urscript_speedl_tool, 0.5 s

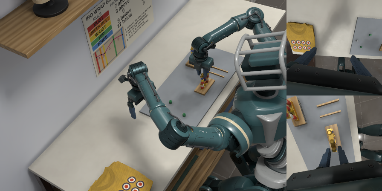R 161 1353 1423, 8 99 12, 82 0 -57, 24. L -121 1202 1086, 0 100 0, 68 0 73, 110. Base. Camera 2289, -7 72 69, 99 10 0

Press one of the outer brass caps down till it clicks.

speedl(in_tool([0.008, 0.000, -0.025, 0.00, -0.27, 0.00]), a=5) # right
rq_move(199) # right
speedl(in_tool([0.000, 0.000, 0.000, 0.00, 0.00, 0.00]), a=5) # left
rq_move(0) # left
set_base([0.000, 0.000, 0.000])
